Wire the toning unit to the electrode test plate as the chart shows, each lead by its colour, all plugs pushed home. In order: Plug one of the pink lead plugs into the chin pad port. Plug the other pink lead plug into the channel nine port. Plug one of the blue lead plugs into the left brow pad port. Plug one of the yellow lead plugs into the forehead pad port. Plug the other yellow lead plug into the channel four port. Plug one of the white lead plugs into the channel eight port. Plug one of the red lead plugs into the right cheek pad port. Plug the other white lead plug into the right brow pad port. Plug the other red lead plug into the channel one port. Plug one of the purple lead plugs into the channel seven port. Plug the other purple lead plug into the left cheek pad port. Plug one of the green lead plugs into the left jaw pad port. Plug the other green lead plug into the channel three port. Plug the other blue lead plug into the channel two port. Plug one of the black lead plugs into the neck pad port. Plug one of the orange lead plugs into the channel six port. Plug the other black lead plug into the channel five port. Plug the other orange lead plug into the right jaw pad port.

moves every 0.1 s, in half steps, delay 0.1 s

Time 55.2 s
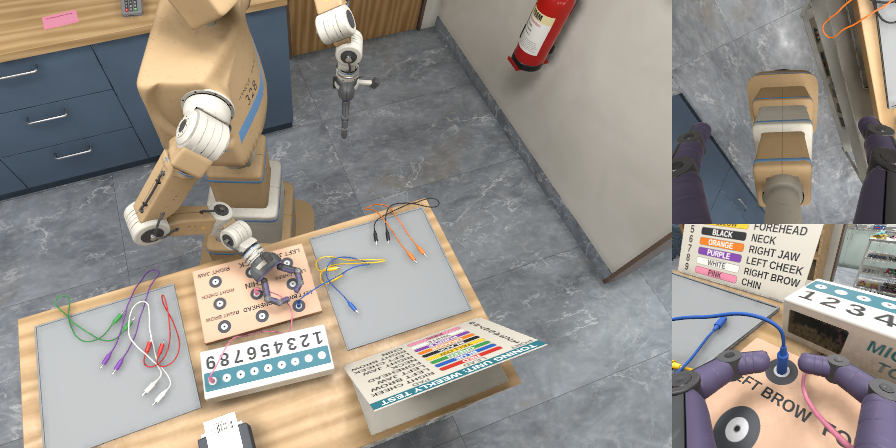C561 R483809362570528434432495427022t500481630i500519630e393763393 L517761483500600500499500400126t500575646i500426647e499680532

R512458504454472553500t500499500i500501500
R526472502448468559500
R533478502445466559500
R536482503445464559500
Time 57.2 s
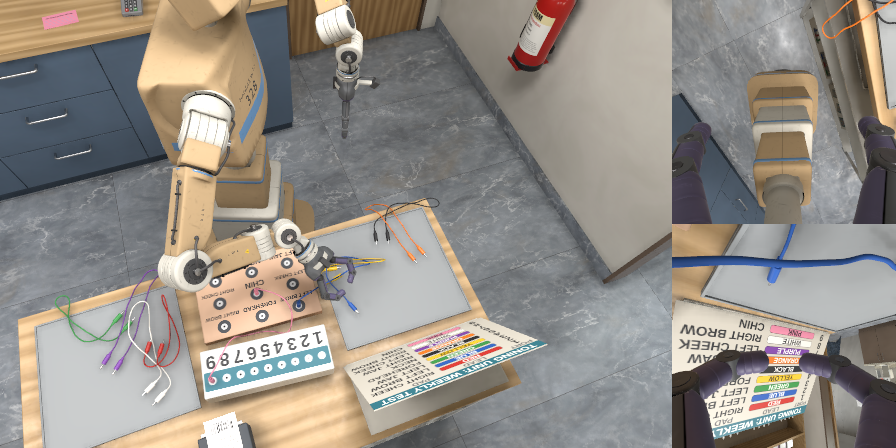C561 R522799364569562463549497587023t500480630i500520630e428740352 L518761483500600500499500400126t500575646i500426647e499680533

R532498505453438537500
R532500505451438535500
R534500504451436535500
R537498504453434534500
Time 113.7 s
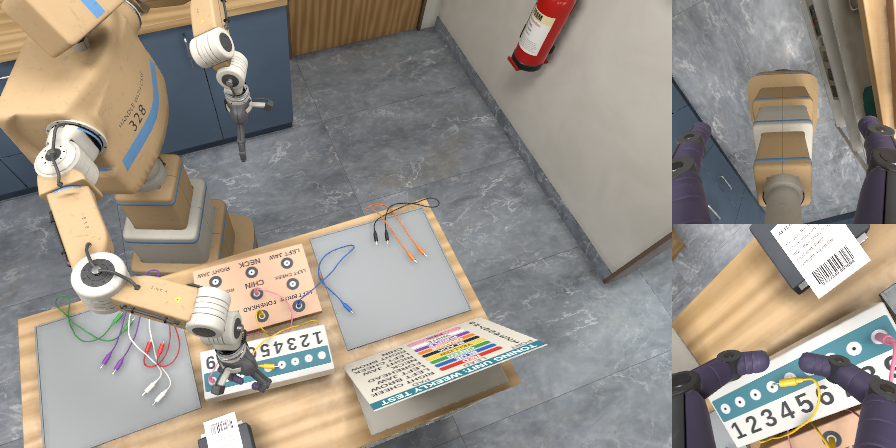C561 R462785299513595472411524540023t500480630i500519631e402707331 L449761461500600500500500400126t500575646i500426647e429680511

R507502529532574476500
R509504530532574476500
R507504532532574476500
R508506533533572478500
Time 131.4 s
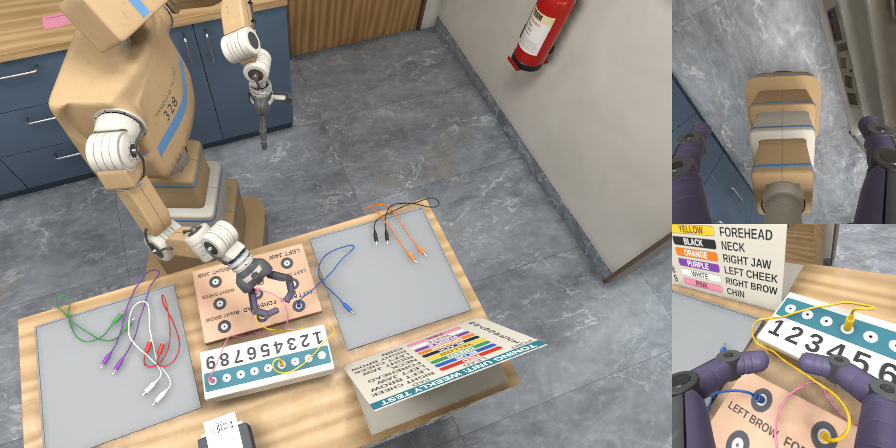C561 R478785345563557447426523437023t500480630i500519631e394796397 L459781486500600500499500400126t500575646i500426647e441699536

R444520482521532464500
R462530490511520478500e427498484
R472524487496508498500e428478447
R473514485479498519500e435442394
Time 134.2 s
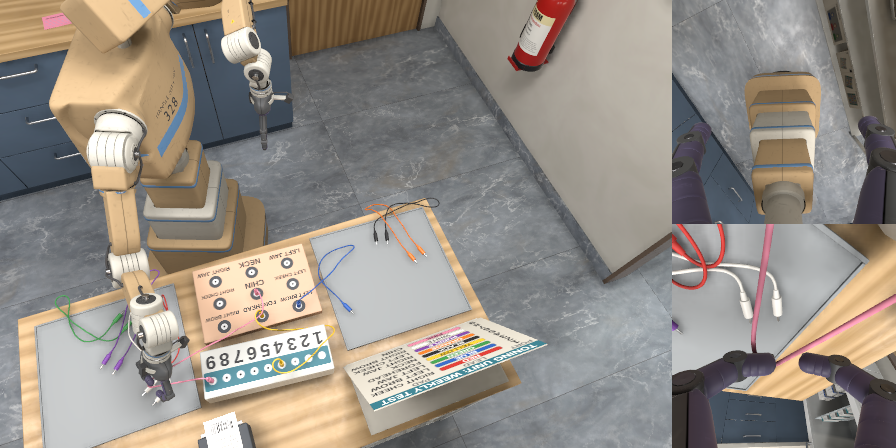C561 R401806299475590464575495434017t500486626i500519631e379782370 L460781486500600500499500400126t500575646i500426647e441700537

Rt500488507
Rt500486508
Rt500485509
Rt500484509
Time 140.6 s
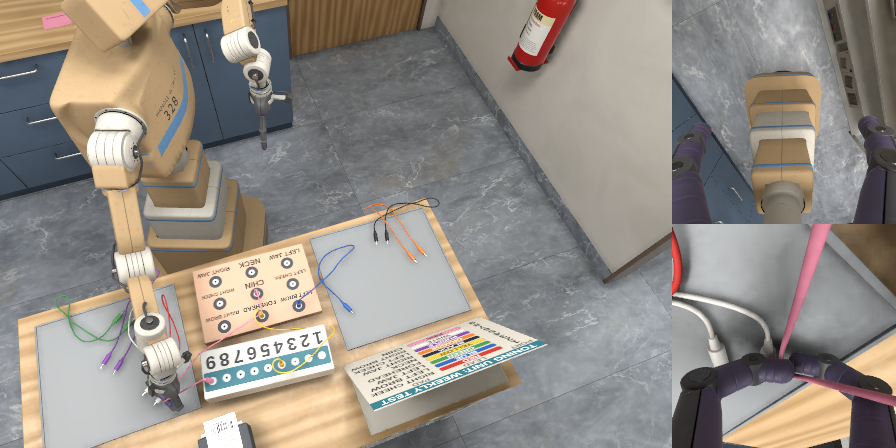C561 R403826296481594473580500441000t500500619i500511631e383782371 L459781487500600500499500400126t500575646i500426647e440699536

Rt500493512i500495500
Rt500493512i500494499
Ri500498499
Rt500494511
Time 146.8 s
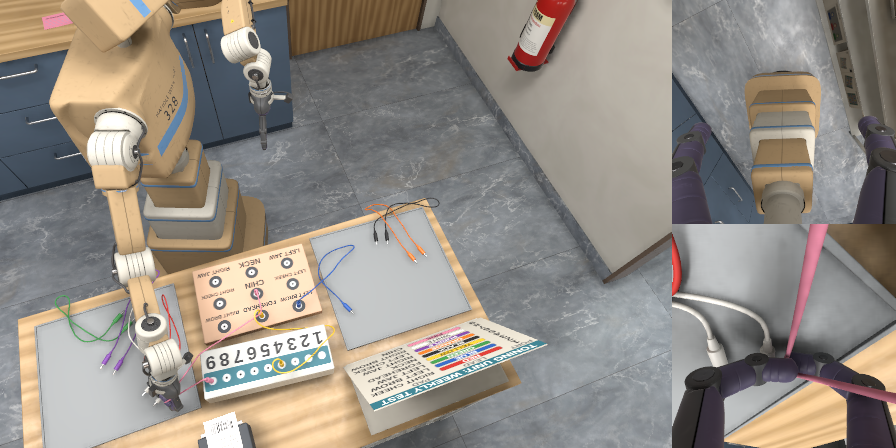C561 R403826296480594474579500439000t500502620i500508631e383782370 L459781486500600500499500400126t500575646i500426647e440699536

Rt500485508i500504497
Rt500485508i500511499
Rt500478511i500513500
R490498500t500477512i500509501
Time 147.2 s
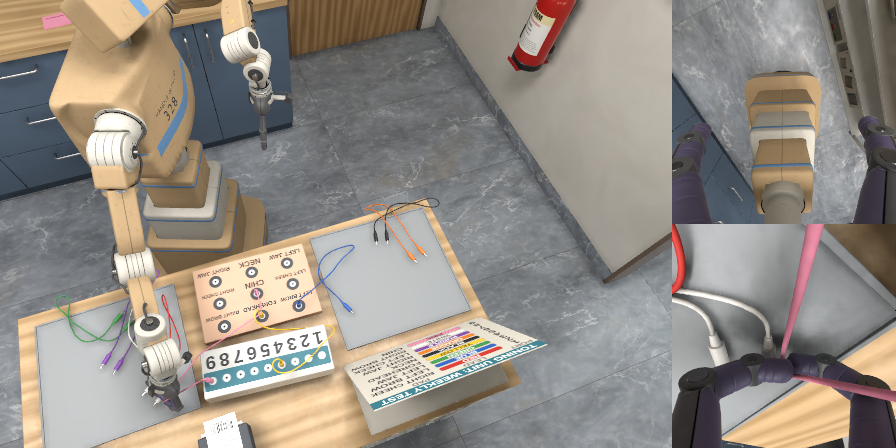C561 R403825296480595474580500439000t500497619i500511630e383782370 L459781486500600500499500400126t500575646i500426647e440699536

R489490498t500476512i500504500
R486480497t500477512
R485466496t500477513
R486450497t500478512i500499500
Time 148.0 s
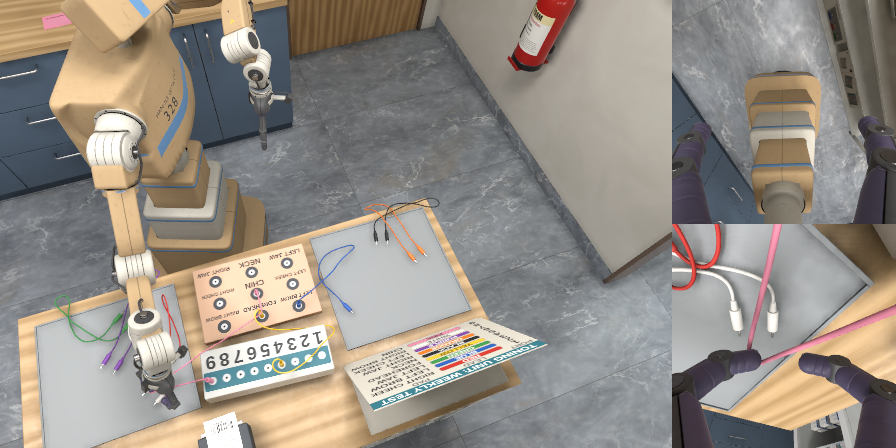C561 R403809296480595475579501439030t500472633i500519630e385778367 L459781486500600500499500400126t500575646i500426647e441699536

Rt500496503
R492494498t500497502
Rt500498501
Rt500498501
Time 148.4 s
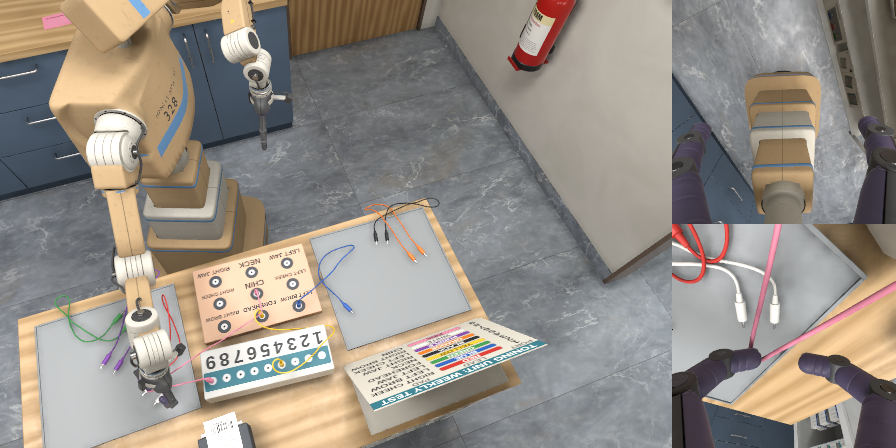C561 R403807296480595475579501439029t500474634i500519630e385778367 L459781486500600500499500400126t500575646i500426647e441699536

R492498498t500498501
R487518499497502499500t500498501
R482542502496504501500t500498501
R479556502496506501500t500497501
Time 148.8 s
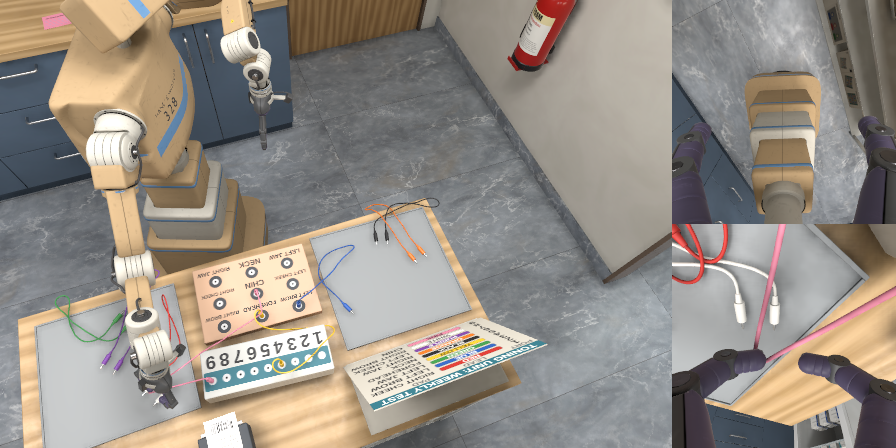C561 R403809296480595475579500439025t500478632i500519630e385778367 L459781486500600500499500400126t500575646i500426647e441699536

R479560502497506499500
R484554498
R489548495t500489507
R493536490t500486509
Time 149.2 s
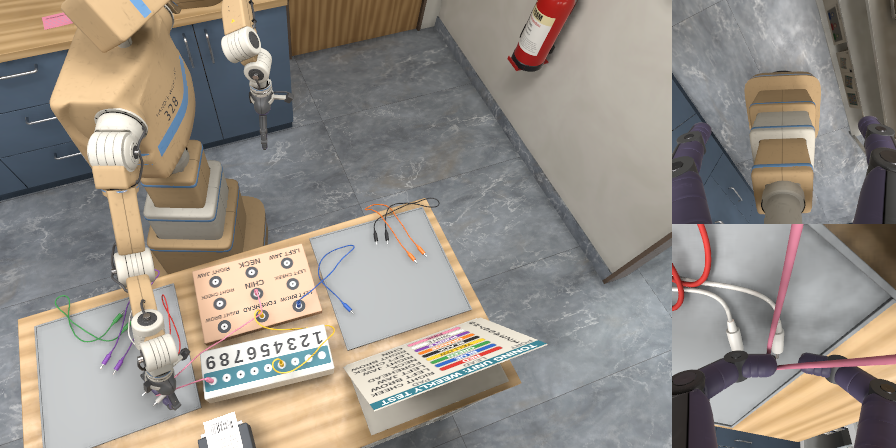C561 R402821297479594474577500436016t500487624i500519630e383782371 L460781487500600500500500400126t500575646i500426647e441699536

R495526486t500492509i500495500
R490516490t500495508
Rt500496508
Rt500495508i500495500
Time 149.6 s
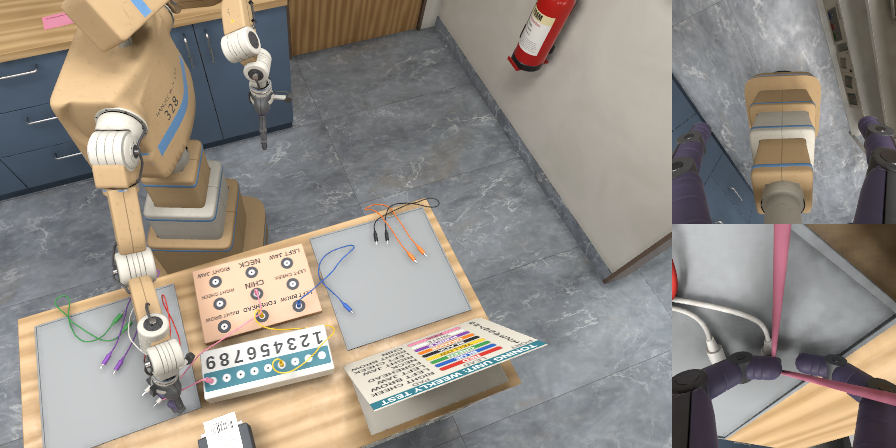C561 R404826296479594474577500436008t500491622i500516630e384781370 L459781487500600500499500400126t500575646i500426647e440699536

R487506495t500494509
Rt500494510i500495501
Rt500494510i500495500
Rt500494510i500495500
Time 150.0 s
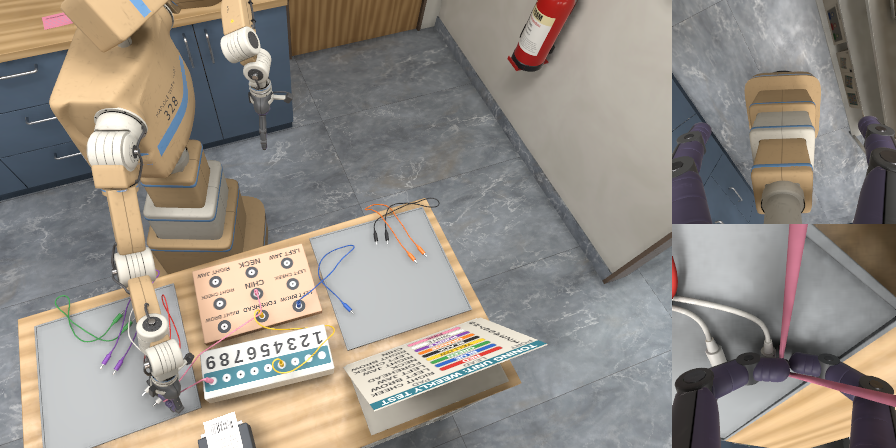C561 R403826296479594474577500436000t500496620i500511631e383781370 L459781487500600500499500400126t500575646i500426647e440699536

Rt500495510i500494499
Ri500494499
Rt500495510i500493499
Ri500492498
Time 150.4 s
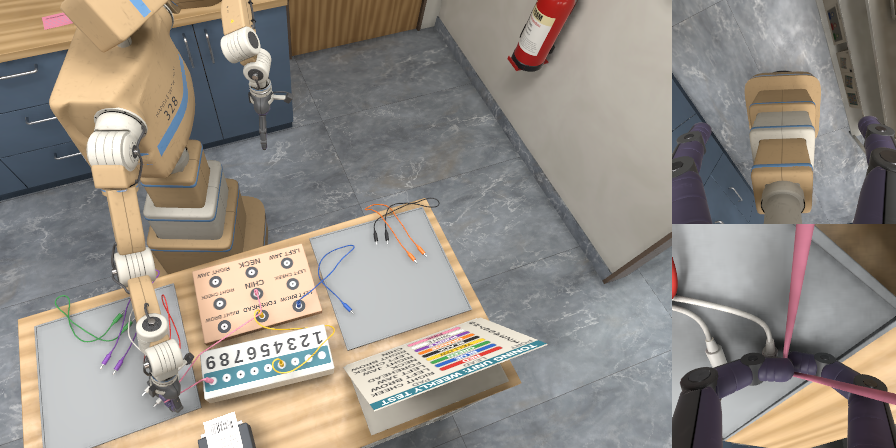C561 R403826296479594474577500437000t500499620i500509632e383781370 L459781487500600500499500400126t500575646i500426647e440700536

Ri500497498
Rt500493509
Rt500495507i500488492
Rt500499505i500479486
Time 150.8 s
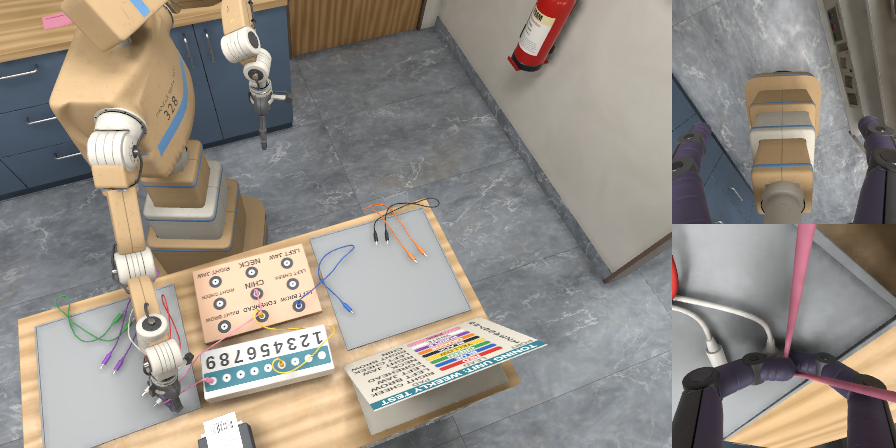C561 R403826296479594474577499437000t500500621i500510633e383781370 L459781487500600500499500400126t500575646i500426647e440700536

Rt500502502i500474480
hold
Rt500502503i500478483
hold
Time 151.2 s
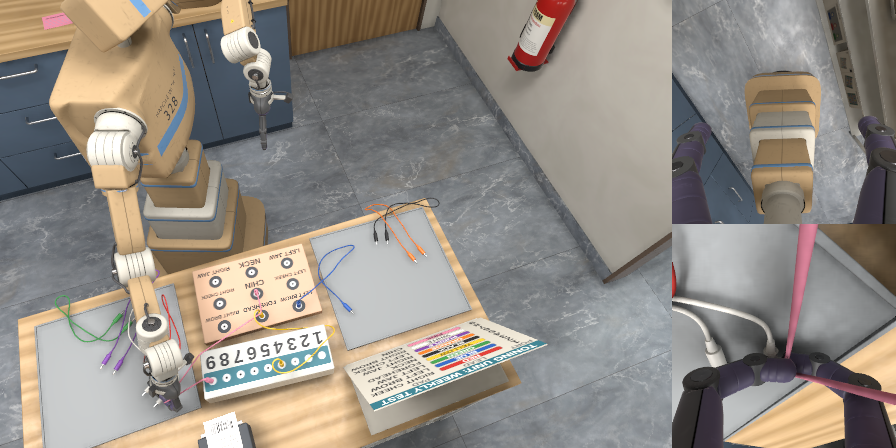C561 R403826296479594474577500437000t500501619i500505630e383781370 L459781486500600500499500400126t500575646i500426647e440700536

hold
R491498497t500500505i500482486
R492496498497502499500t500492507i500494494
R492496498t500484509i500509499
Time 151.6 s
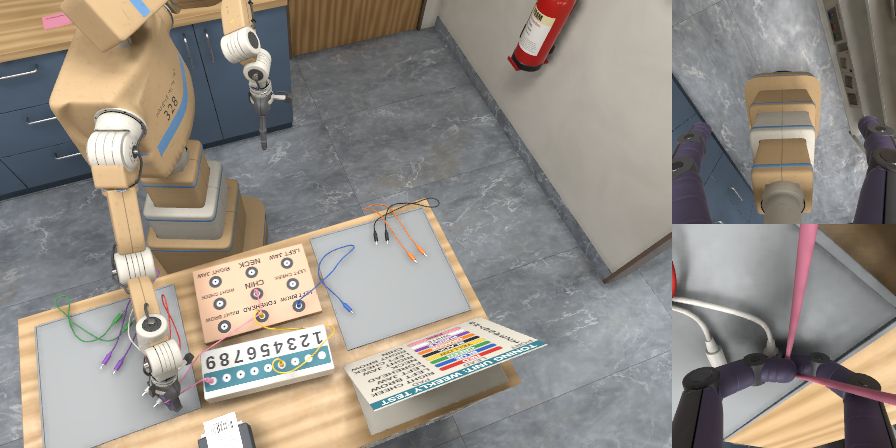C561 R403826296479594474577500437000t500501619i500504630e383781370 L459781486500600500499500400126t500575646i500426647e440700536

Rt500483509i500515500
R492498498498500501500t500480510i500516500
R489498498t500480511i500509501
R488490496t500480512i500503501
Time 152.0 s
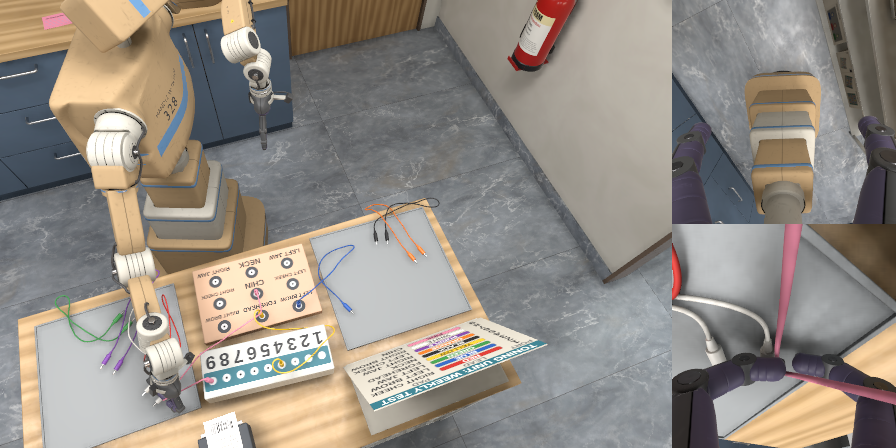C561 R404825296479594473578499437009t500492621i500517630e383782370 L459781487500600500499500400126t500575646i500426647e441699536

R486478497t500480512
R486464497t500479513
R488450496t500480512
R490432500t500482510
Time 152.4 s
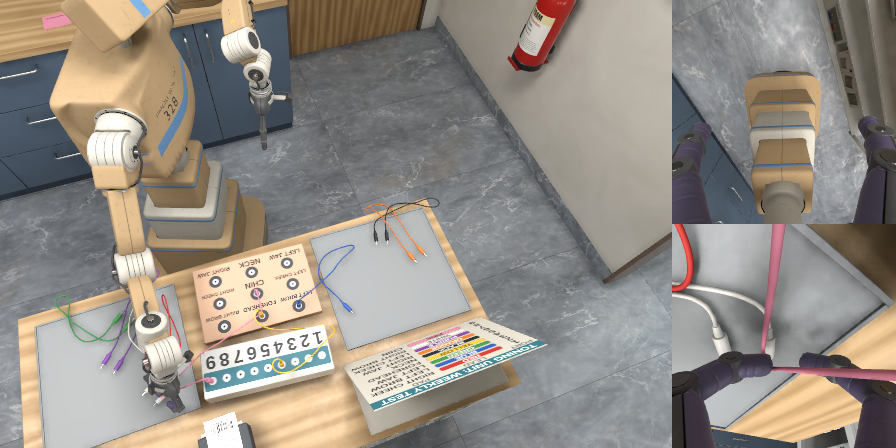C561 R404820296479594473578499437022t500481627i500520631e383781370 L459781486500600500499500400126t500575646i500426647e440699536

R491420501t500486508
R491446501t500490505
R492476498t500494503
Rt500496502
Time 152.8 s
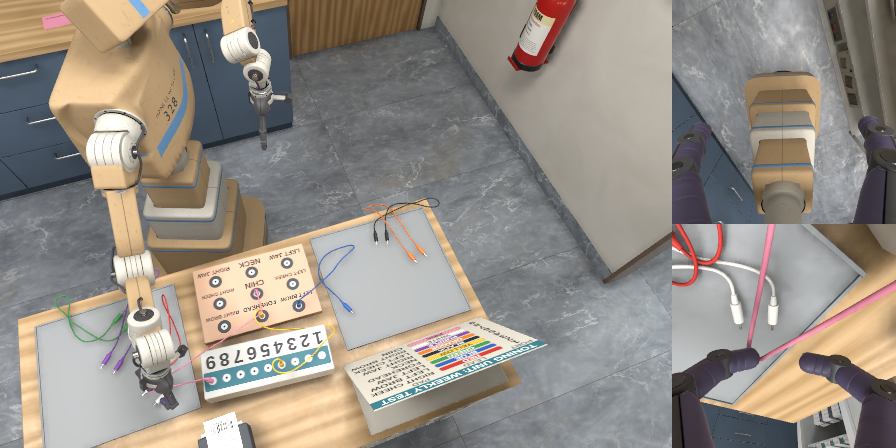C561 R403808296479594473578499437031t500472634i500520631e385778367 L459781486500600500499500400126t500575646i500426647e441699536

R492494498t500498501
R490498500t500499501
R487518502498504501500t500499500
R482540502500506500500t500499500
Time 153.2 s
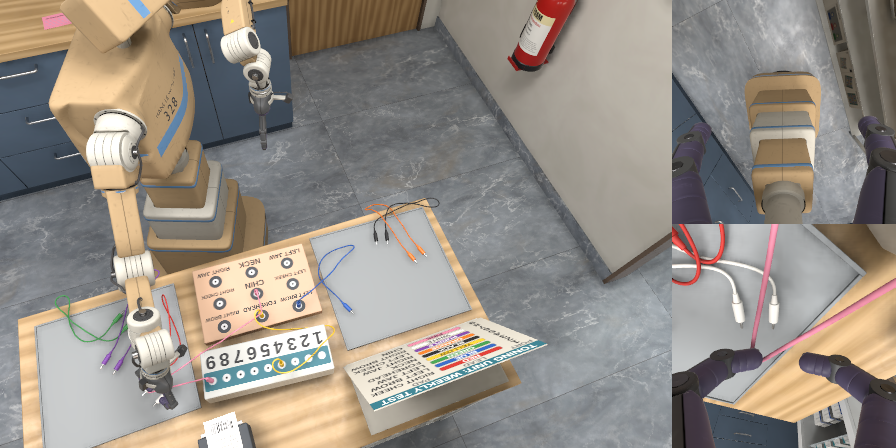C561 R403808296479594474577499437028t500475633i500520631e385778367 L459781486500600500499500400126t500575646i500426647e441699536

R481552501500506500500t500498501
R481556501499506498500t500496502
R483554500499506498500
R487546495t500490506
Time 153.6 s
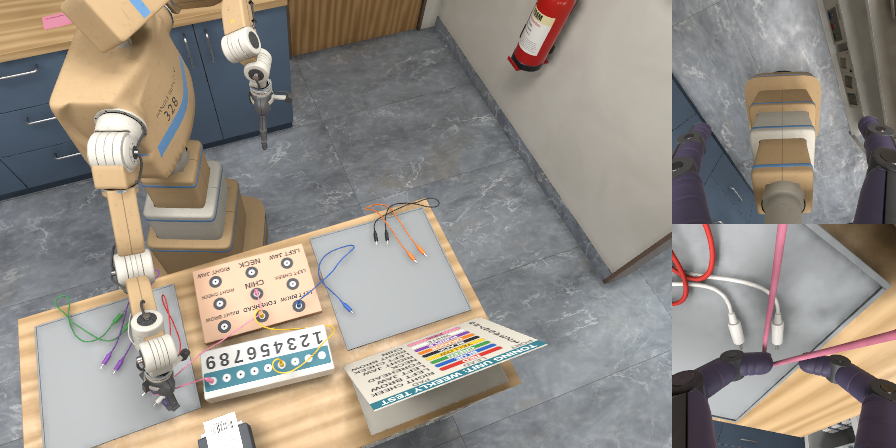C561 R402818297478595476575500434019t500484627i500520631e383781369 L460781487500600500500500400126t500575646i500426647e441699536

R492536491t500487509
R493526490t500493509i500495500
R489518491t500496508
Rt500496508i500495500
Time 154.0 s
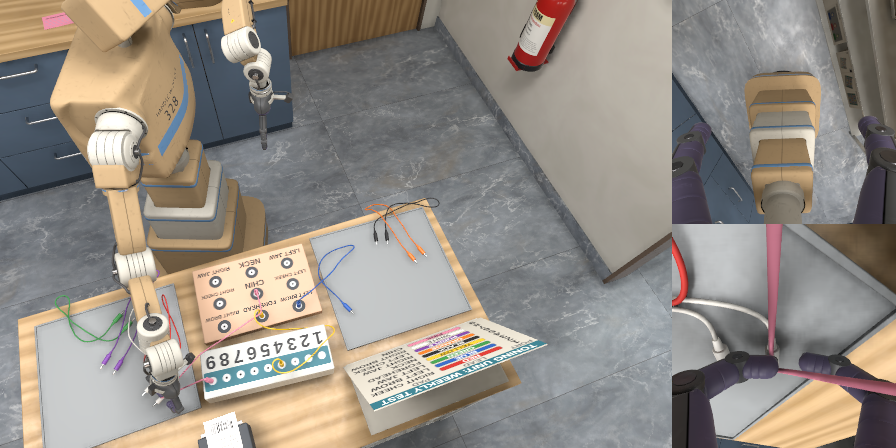C561 R403825296478594476574500433014t500488623i500519631e384781370 L459781487500600500499500400126t500575646i500426647e440699536

Rt500495509i500495500
Rt500494509i500495500
Rt500494509i500495499
Rt500494510i500494500
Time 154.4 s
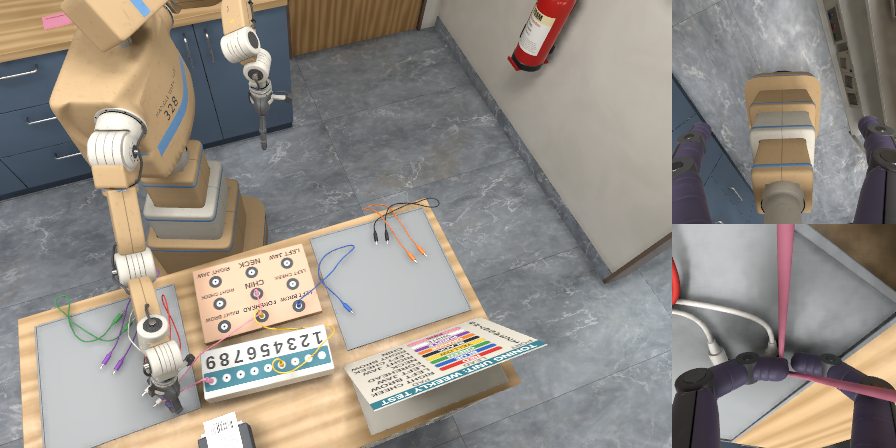C561 R403826296478595476574500433000t500496621i500512631e384781370 L459781486500600500499500400126t500575646i500426647e440699536

Rt500495510i500495500
Ri500494500
Rt500495510i500493499
Rt500495509i500493498
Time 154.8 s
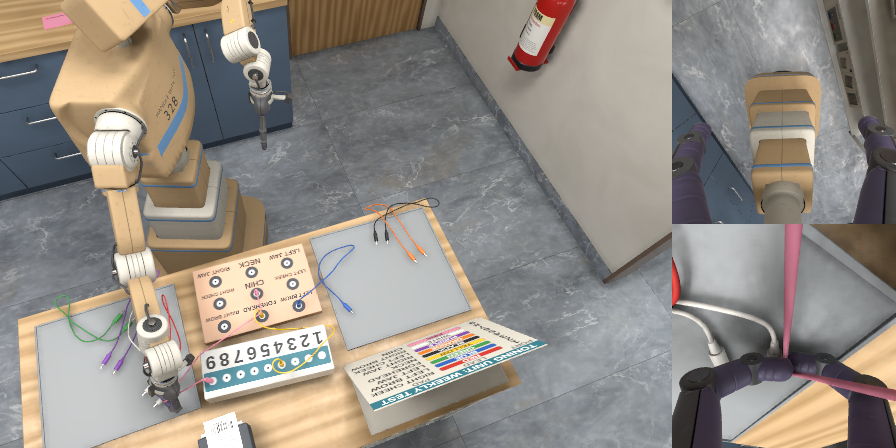C561 R403826296479595475574500433000t500498621i500509632e384781370 L459781487500600500499500400126t500575646i500426647e440700536

Rt500495509i500497498
Rt500495509
Rt500495509
Rt500495509
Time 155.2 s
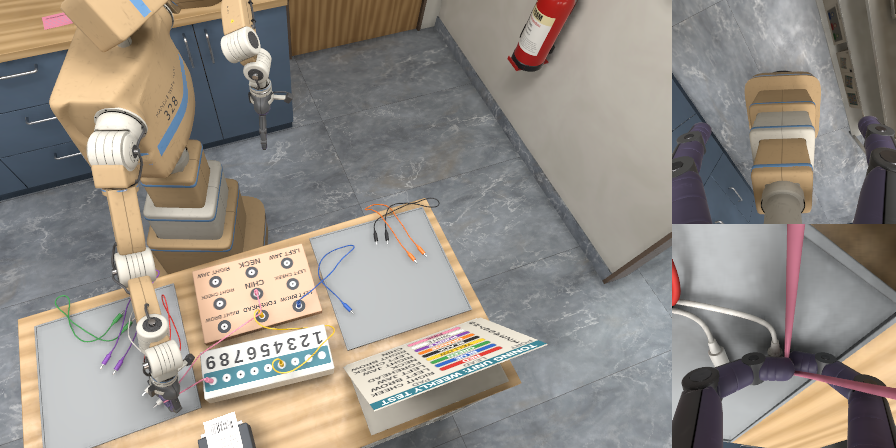C561 R403826296479595475574499433000t500500621i500510633e384781370 L459781487500600500499500400126t500575646i500426647e440700536

Rt500491508i500496497
Rt500495506i500487492
Rt500499504i500480486
Rt500503503i500475482
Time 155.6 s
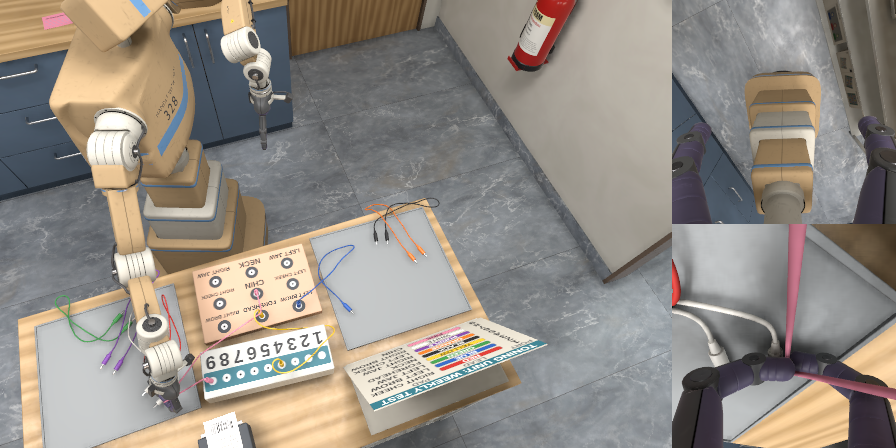C561 R403826296479595475574499433000t500500621i500510632e384781370 L459781487500600500499500400126t500575646i500426647e440700536

Rt500503503
Ri500477483
hold
hold
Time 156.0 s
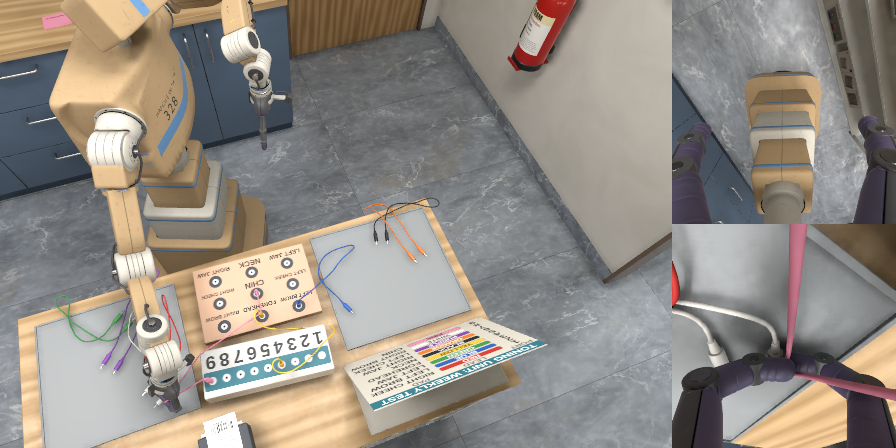C561 R403826296479595475574499433000t500500620i500508631e384781370 L459781487500600500499500400126t500575646i500426647e440700536

R491498497t500501504i500480485
R492494498t500493507i500492493
Rt500484509i500506498
Rt500481509i500511499
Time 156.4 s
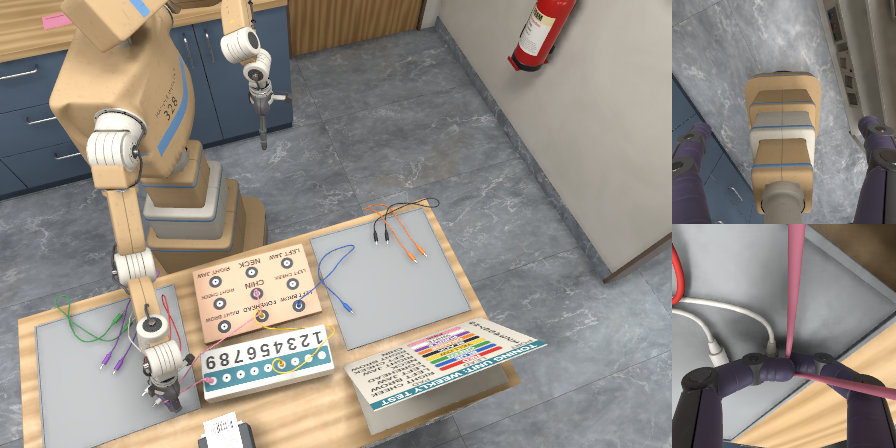C561 R403826296479595475574500433000t500499621i500508631e384781370 L459781486500600500499500400126t500575646i500426647e440700536

R490498500t500479511i500513500
R490498500t500480511i500508501
R488490496t500480511i500503500
R486478497t500480511
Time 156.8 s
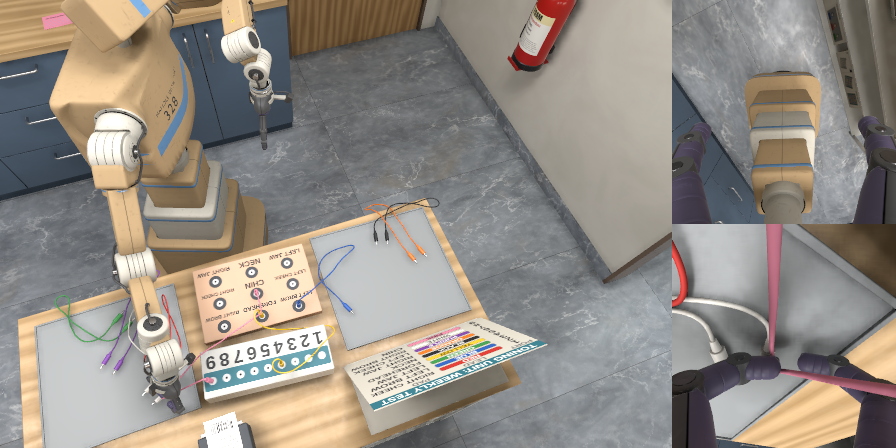C561 R404825296478595475574500433015t500488623i500519631e384781370 L459781487500600500499500400126t500575646i500426647e440699536

R486464497t500480511
R486452497497500499500t500482510
R490432500t500484509
R491418501t500487507
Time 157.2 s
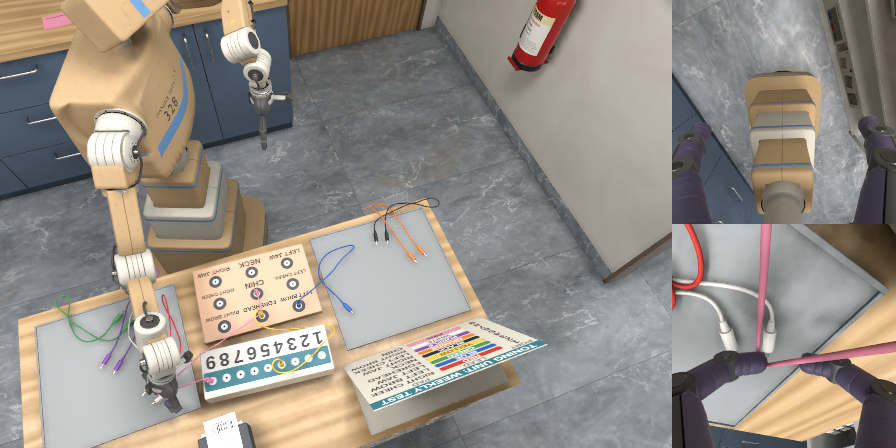C561 R403818296479594475574499433026t500477629i500520630e384780369 L459781486500600500499500400126t500575646i500426647e440699536

R493442500t500492505
R493476500t500496503
Rt500498502
Rt500499501
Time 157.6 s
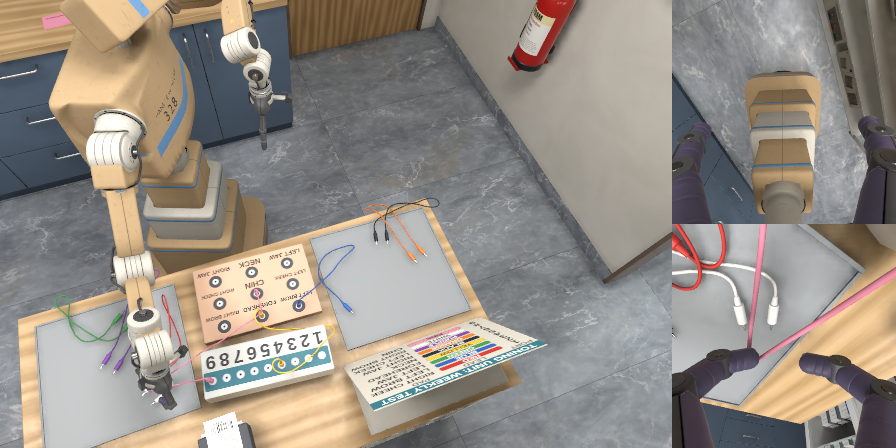C561 R403807296479595475574499433031t500472634i500520630e385777366 L459781486500600500499500400126t500575646i500426647e441699536

Rt500500501
Rt500501500
Rt500501499
Rt500500499
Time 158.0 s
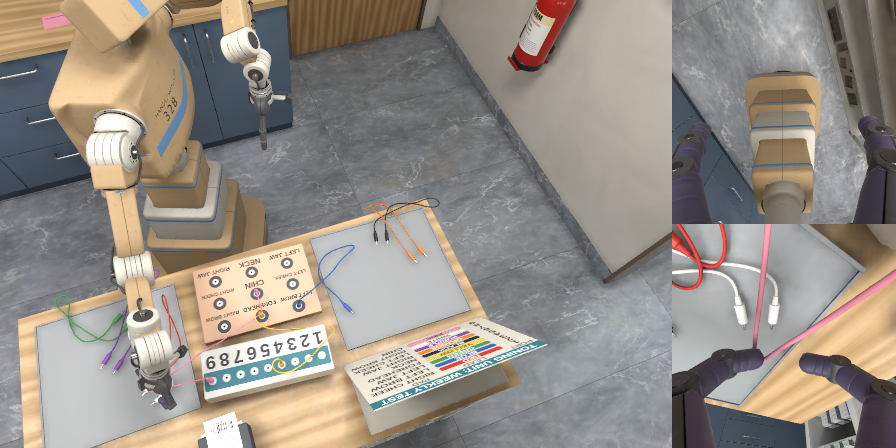C561 R403807296479595475574499433027t500476633i500520630e385777366 L459781486500600500499500400126t500575646i500426647e441699537

Rt500500499
hold
R498492501t500499500
R509486506490498500500t500499500
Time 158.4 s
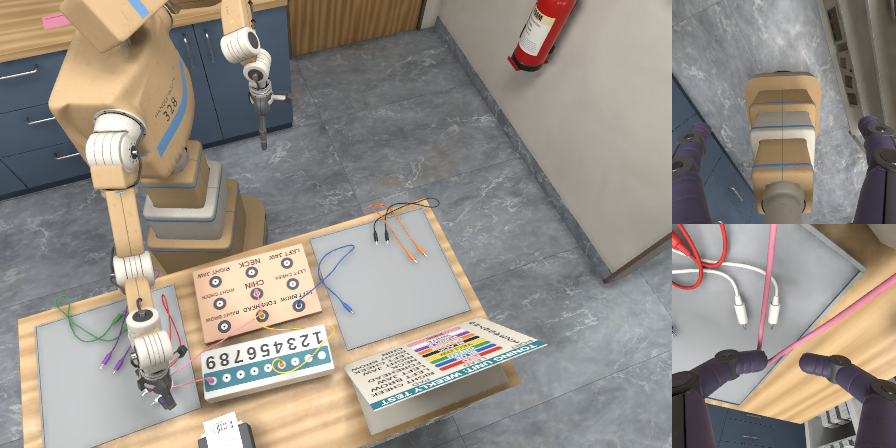C561 R403807296479595475574499433025t500479631i500520630e385777366 L459781486500600500499500400126t500575646i500426647e441700537

R519478514479496497500
R525476519475494495500t500501500
R528474520476494497500
R523470516479494497500t500502499
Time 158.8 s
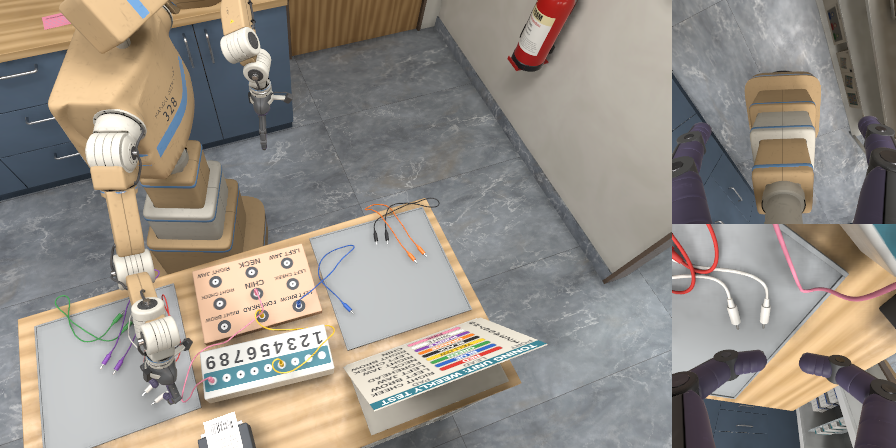C561 R407804299481591463576490436025t500478631i500520630e383781370 L459781486500600500499500400126t500575646i500426647e441700537

R516464513483494497500
R512458511485496496500
R510458510484496498500
R510460510484496498500
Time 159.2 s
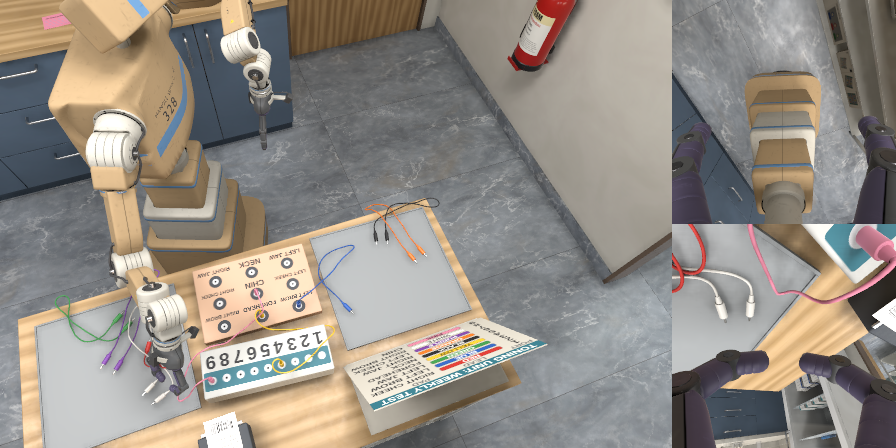C561 R412797301485585450579480441023t500480630i500520630e381783372 L459781486500600500499500400126t500575646i500426647e441700536

R511462509486496497500
R507474507
R501488504497498499500
hold
